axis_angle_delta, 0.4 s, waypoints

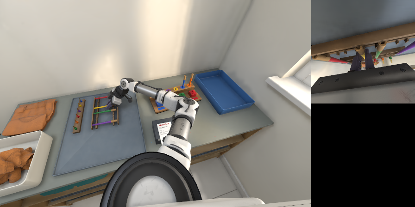R 745 270 846, -11 69 -71, -99 -16 -1, 11. Base. Camera 246 -6 1463, 62 -5 -78, -7 -100 0

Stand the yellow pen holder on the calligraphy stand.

position: 0.4 -1.7 6.5; rotation: -0.95 -0.10 0.30 3.2; gripper: 0.0
